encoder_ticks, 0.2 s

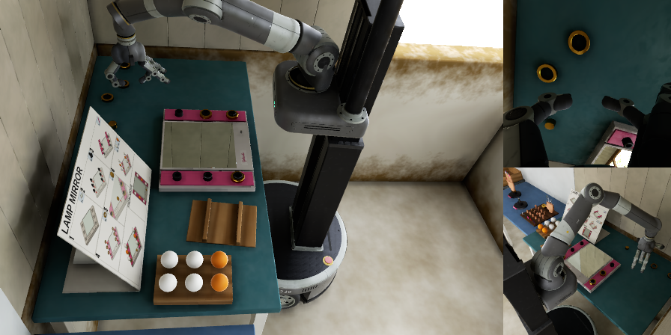R joints -21 60 -51 87 32 69 94, 661 -131 911, -1 0 -100, -92 -39 1, 48, tips 0 -36 158, 30 124 157, 0 35 160, -30 122 159. Torso joints 812. Base. Camera 332 1178 1923, -8 -68 -73, -99 0 11
1815,2728,1469,3042,2411,2838,3115,48,0,-36,158,30,124,157,0,35,160,-30,122,159,812,0,0,2048

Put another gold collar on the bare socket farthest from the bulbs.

1887,2767,1478,2946,2395,2874,3102,48,0,-37,158,30,125,157,0,35,160,-30,125,156,812,0,0,2048
